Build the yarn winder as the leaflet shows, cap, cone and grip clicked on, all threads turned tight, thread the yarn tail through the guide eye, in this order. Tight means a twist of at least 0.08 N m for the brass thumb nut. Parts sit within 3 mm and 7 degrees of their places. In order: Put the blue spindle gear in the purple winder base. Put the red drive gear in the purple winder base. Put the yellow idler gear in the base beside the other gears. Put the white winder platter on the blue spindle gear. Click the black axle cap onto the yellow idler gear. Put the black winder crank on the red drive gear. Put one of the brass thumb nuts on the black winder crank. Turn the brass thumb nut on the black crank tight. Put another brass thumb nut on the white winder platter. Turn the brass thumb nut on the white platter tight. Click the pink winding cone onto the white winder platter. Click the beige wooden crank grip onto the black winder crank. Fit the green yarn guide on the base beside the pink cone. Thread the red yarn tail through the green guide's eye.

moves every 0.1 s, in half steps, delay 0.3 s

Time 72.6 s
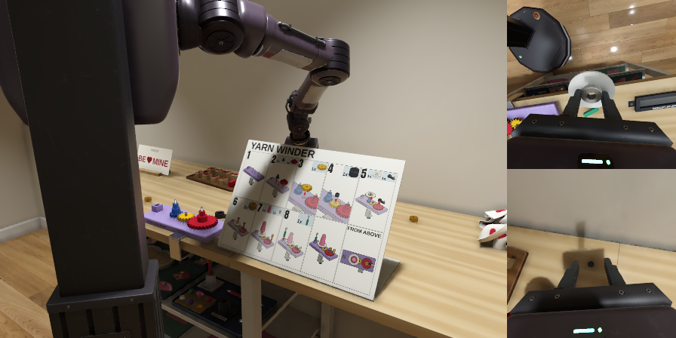C516 R543601584518587547594500465048e542505485 L369591527500600500435500576037e322480487

hold
hold
hold
hold
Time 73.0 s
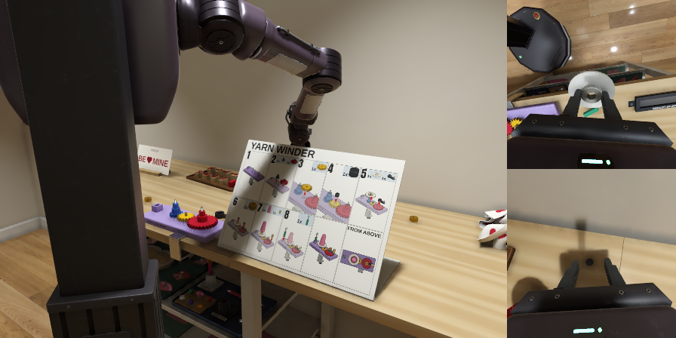C516 R543609583517588544594500465048e539509487 L369591527500600500435500576037e322480487

R494518506500500500487
R493540512
R494548508
R498540502
R498522498500500500500
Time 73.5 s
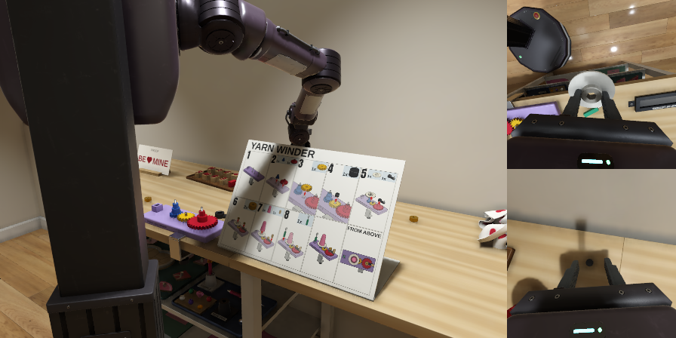C516 R543611584516588544594500465048e538510488 L369591527500600500435500576037e322480487

R498506496
hold
hold
R498498498500500500474
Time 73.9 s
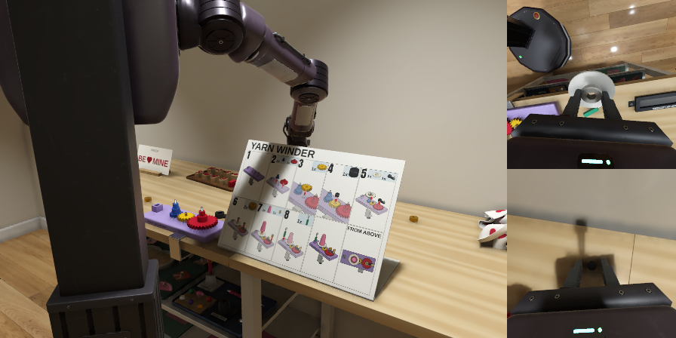C516 R542620586516588544594500465035e532516492 L369591527500600500435500576037e322480487

hold
hold
hold
hold
